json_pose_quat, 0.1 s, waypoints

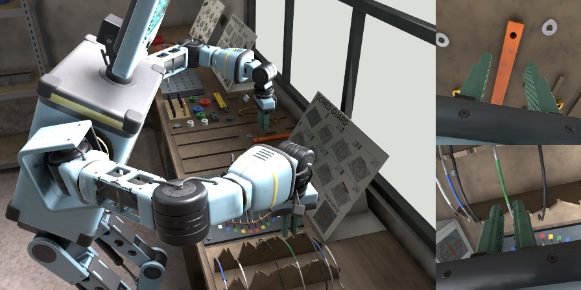R 551 -223 130, 0 0 -100, -95 -31 0, 13. L 498 418 73, 0 0 -100, -30 95 0, 40. Base. Camera 464 -1029 868, -8 85 -52, 100 8 -4
{"right": {"position": [0.551, -0.223, 0.130], "rotation": [0.001, -0.810, 0.587, 0.001], "gripper": 0.013}, "left": {"position": [0.498, 0.418, 0.073], "rotation": [0.002, 0.152, -0.988, 0.001], "gripper": 0.040}, "base": [0.000, 0.000, 0.000]}

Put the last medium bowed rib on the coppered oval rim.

{"right": {"position": [0.563, -0.237, 0.096], "rotation": [0.001, -0.809, 0.587, -0.002]}, "left": {"position": [0.498, 0.419, 0.072]}}
